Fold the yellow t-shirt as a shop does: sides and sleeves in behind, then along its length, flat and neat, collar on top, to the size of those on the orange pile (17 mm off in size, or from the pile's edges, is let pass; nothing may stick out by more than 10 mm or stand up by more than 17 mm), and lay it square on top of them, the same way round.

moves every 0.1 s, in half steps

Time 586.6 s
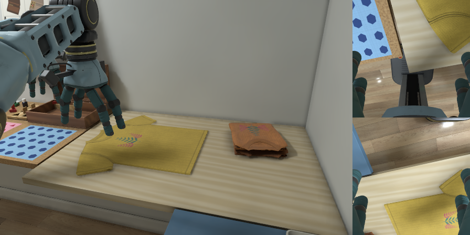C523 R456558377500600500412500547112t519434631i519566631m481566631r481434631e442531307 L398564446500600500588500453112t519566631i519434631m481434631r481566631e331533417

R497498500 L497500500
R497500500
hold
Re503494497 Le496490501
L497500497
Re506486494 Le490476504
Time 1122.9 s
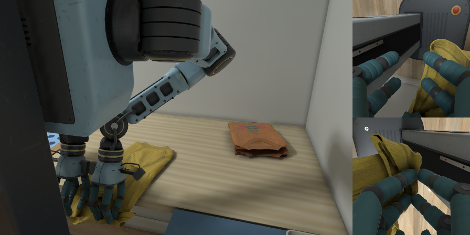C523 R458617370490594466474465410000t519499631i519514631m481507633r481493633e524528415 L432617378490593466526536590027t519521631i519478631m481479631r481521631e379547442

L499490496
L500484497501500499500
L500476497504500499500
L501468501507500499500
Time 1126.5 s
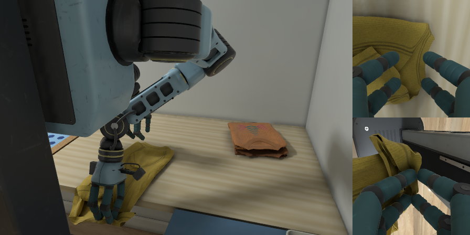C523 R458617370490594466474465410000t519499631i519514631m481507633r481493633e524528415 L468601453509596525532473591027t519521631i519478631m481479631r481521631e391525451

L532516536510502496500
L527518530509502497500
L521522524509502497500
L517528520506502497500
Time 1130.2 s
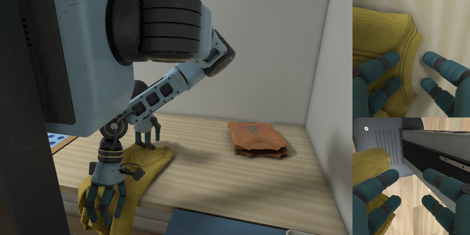C523 R458617370490594466474465410027t519478632i519521631m481521631r481479631e524528415 L475615461512594532533466588026t519521631i519479631m481479631r481521631e399533448

R499494496
R500490494
R501486496e501490501
R501482496e503484503
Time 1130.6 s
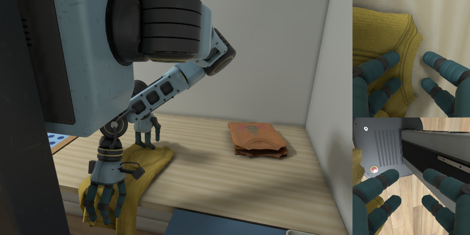C523 R458616370490594466474465410027t519478632i519521631m481521631r481479631e524528415 L475615461512594532533466588026t519521631i519479631m481479631r481521631e399533448

R504478496503500500500e503482503
R506472497504500499500e506480503
R508468500507500499500e508476503
R508468503506500497500
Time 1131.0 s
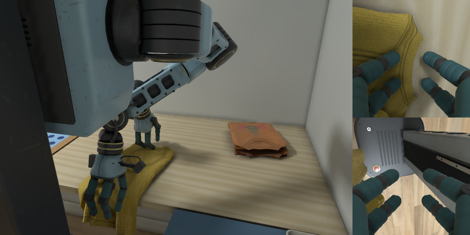C523 R459611369491595469474467409027t519478632i519521631m481521631r481479631e525524416 L475615460512594532533466588026t519521631i519479631m481479631r481521631e399533448

R508472503504500499500
R506482503
hold
R501498499501500499500 Li500497501
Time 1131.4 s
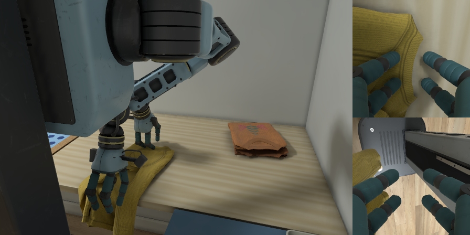C523 R460608370491595470473469409027t519478632i519521631m481521631r481479631e526521416 L475615460512594532533466588026t519521631i519479631m481479631r481521631e399532448

hold
hold
hold
hold
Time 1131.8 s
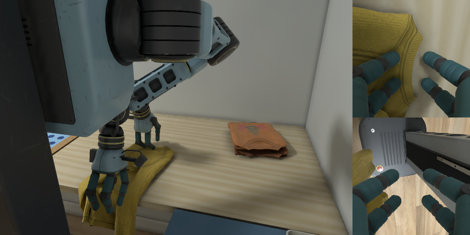C523 R460608370492595471473469409027t519478632i519521631m481521631r481479631e526522416 L475615461512594532533466588026t519521631i519479631m481479631r481521631e399532448

hold
hold
hold
hold
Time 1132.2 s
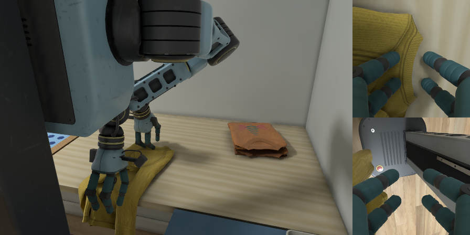C523 R460608370492595471473469409027t519478632i519521631m481521631r481479631e526522416 L475615461512594532533466588026t519521631i519479631m481479631r481521631e399532448

hold
hold
hold
hold
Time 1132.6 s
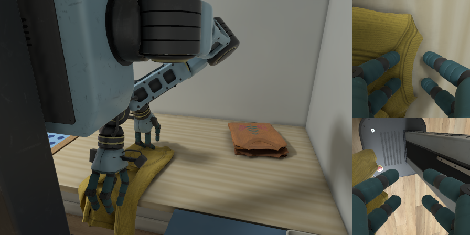C523 R460608370492595471473469409027t519478632i519521631m481521631r481479631e526522416 L475615461512594532533466588026t519521631i519479631m481479631r481521631e399532448

hold
hold
hold
Li500497500
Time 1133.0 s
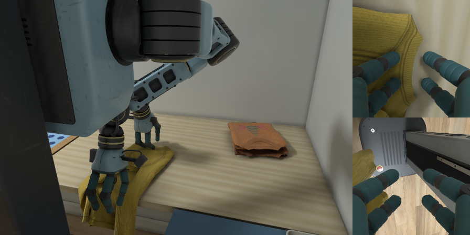C523 R460608370492595471473469409027t519478632i519521631m481521631r481479631e526522416 L475615461512594532533466588026t519521631i519479631m481479631r481521631e399532448

hold
hold
R497500500500506500500t500496500i500504500m500504500r500496500 Li500497501
R497504500500510497500t500484500i500516500m500516500r500484500
R496506499500516497500t500481500i500519500m500519500r500480500
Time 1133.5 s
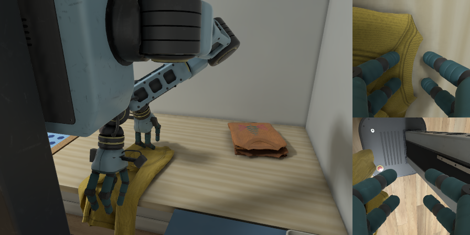C523 R460608370491595471471469409037t519473632i519526631m481526631r481474631e527522416 L475615461512594532533466588026t519521631i519479631m481479631r481521631e399533448

R496508499500518494500
R494508497500522494500t500494499
R493510499500526492500r500497500
R493512499500530492500e509528489
